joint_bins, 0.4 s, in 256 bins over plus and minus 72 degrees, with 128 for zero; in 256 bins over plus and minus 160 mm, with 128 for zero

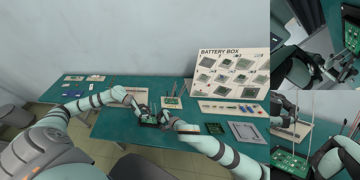R joints 50 31 -63 118 36 -69 105, 405 75 25, -9 54 -84, 96 28 7, 0, tips 18 37 68, 14 41 105, 5 37 63. L joints 21 59 -25 122 -71 60 10, 382 104 111, 53 -80 -27, 84 55 3, 0, tips 15 -34 91, 16 -44 92, 6 -38 54. Torso joints 195. Base. Head 29 39. Camera 163 42 532, 55 37 -75, 47 -88 -9

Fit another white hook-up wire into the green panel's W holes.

128 128 128 128 128 128 128 0 128 128 128 128 128 128 128 128 128 133 123 121 129 121 120 137 0 127 128 127 128 128 128 128 128 128 128 128 128 128 128 128
